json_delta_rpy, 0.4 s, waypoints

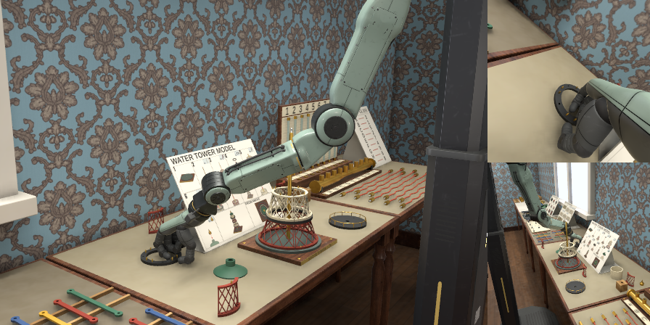R 552 284 757, 1 1 -100, 100 9 1, 14, tips 22 33 129, 23 80 130, 8 52 90, -14 48 80. Base. Camera -400 1252 1348, 58 -78 -22, -80 -60 1

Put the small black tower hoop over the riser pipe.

{"arm": {"position": {"x": -0.9, "y": -0.9, "z": -2.0}, "rotation": {"roll": -0.1, "pitch": 0.1, "yaw": 0.0}, "grip": 0.06, "thumb": {"thumb_x": 0.0, "thumb_y": 5.0, "thumb_z": 0.0}, "index": {"index_x": 0.0, "index_y": -4.9, "index_z": 1.1}, "middle": {"middle_x": 0.4, "middle_y": 0.3, "middle_z": -0.7}, "ring": {"ring_x": 0.0, "ring_y": 0.0, "ring_z": 0.1}}}
